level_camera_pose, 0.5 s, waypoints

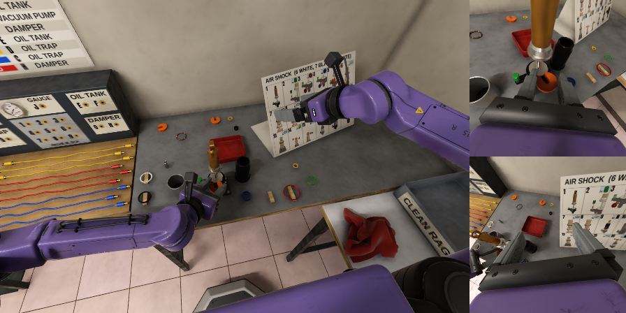R 157 363 440, -48 62 62, 79 0 61, 94. L -59 554 307, 37 51 78, 90 0 -43, 41. Base. Camera 651, 0 80 60, 100 0 0
R539591360452562562579500561094 L485638327537551578590500457041 B500500500

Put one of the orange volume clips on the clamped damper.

L486639328537551578590500457036
